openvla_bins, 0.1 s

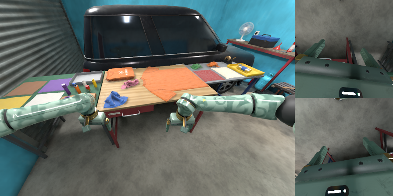R 174 179 561, 0 75 66, -100 0 0, 110. L -274 175 559, 0 75 66, -100 0 0, 110. Base. Head 0 41. Camera 1414, 0 -75 -66

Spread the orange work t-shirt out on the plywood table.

128 128 128 128 128 128 255 128 128 128 128 128 128 255 137 116 129 128 128
